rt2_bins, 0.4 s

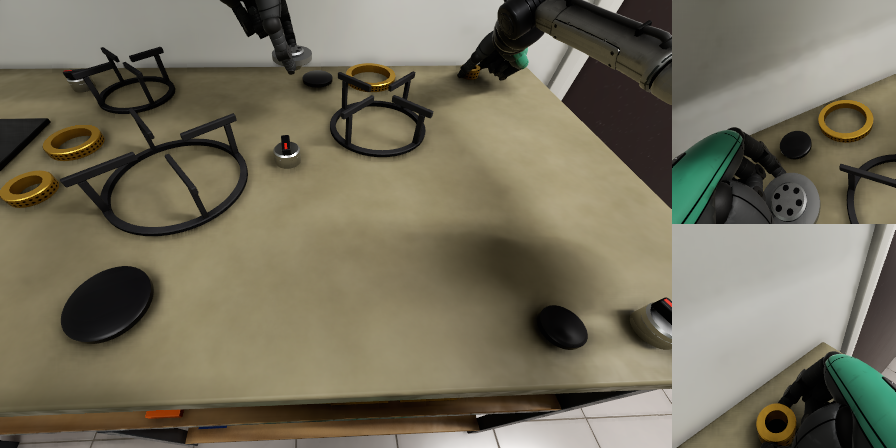R 870 -302 14, 50 30 -82, 51 -86 0, 18, tips 16 23 124, 16 68 125, 6 43 65, -10 41 58, -21 41 52. L 711 51 107, 0 -34 -94, -100 -2 0, 35, tips 14 -11 124, 14 -77 125, 6 -45 63, -10 -42 56, -22 -41 51. Base. Camera 240 -2 284, 63 -2 -77, -2 -100 1

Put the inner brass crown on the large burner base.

0 128 128 144 128 128 128 245 128 119 131 127 136 132 128 129 127 128 129 127 127 129 127 105 177 128 128 128 163 202 128 128 128 128 128 128 128 128 128 128 128 128 128 128 128 128 128 128
